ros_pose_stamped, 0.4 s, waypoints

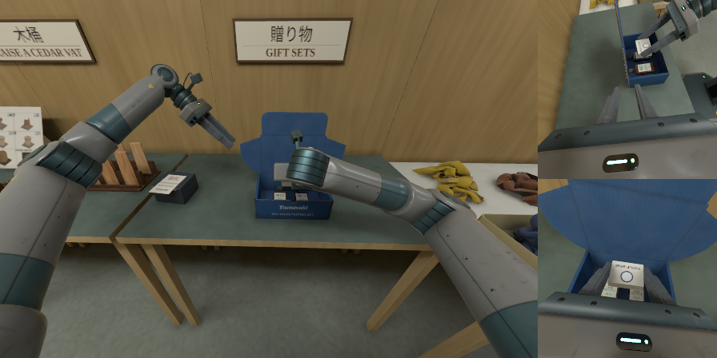R 668 -21 962, 81 6 -59, 7 -100 0, 73. L 732 205 1052, 4 -68 -73, -100 -6 0, 35. Base. Head 6 33. Camera 145 10 1293, 83 8 -55, 10 -100 0
right_pose: {position: {x: 0.6683, y: -0.0206, z: 0.9622}, orientation: {x: -0.890, y: -0.032, z: -0.454, w: 0.016}}
right_gripper: {position: 0.0726}
left_pose: {position: {x: 0.7316, y: 0.2045, z: 1.0517}, orientation: {x: 0.679, y: -0.636, z: 0.266, w: 0.251}}
left_gripper: {position: 0.0345}
base: {forward: 0.0000, left: 0.0000, turn_left: 0.000}
head: {pan: 0.097, tilt: 0.579}

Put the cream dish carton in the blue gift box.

right_pose: {position: {x: 0.6769, y: -0.0197, z: 0.9321}, orientation: {x: -0.890, y: -0.032, z: -0.454, w: 0.015}}
right_gripper: {position: 0.0614}
left_pose: {position: {x: 0.7316, y: 0.2045, z: 1.0518}, orientation: {x: 0.679, y: -0.636, z: 0.266, w: 0.251}}
base: {forward: 0.0001, left: 0.0002, turn_left: 0.000}
head: {pan: 0.095, tilt: 0.579}
